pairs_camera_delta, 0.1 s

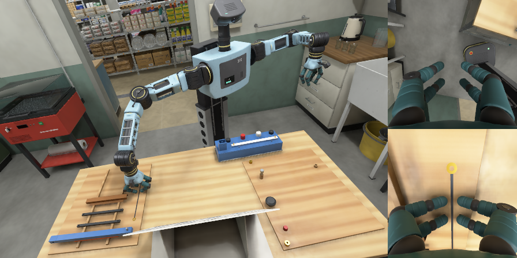R -261 299 958, 14 79 60, 99 -15 -3, 14, tips 19 -15 109, 19 15 109, -19 14 109, -19 -15 109. L 649 -268 1100, 14 79 60, -93 32 -20, 29, tips 19 23 131, 19 -23 131, -19 -22 131, -19 22 131. Base. Camera 770, -14 -79 -60

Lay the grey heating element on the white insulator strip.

R: position x=+0 y=+1 z=+1 rotation rx=+0.1 ry=+0.0 rz=+0.0 grip=-10 thumb thumb_x=+0 thumb_y=+5 thumb_z=+0 index index_x=+0 index_y=-5 index_z=+0 middle middle_x=+0 middle_y=-4 middle_z=+0 ring ring_x=+0 ring_y=+5 ring_z=+0 | L: position x=+0 y=+0 z=+0 index index_x=+0 index_y=+0 index_z=+0 middle middle_x=+0 middle_y=+0 middle_z=+0 ring ring_x=+0 ring_y=-1 ring_z=+0 | base forward=+0 left=+0 turn_left=+0.0
